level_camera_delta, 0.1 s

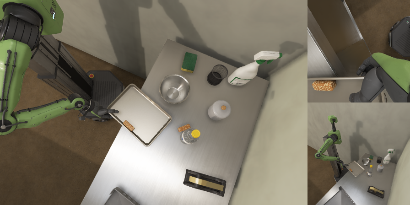R -197 1016 209, 97 23 -1, -23 97 -10, 49, tips 15 15 124, 21 79 125, 4 79 125, -13 79 121. Camera 1024, 1 97 26, 100 -1 0

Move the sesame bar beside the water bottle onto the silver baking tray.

R478499488501525507501t500500500i500501500m500501500r500500500
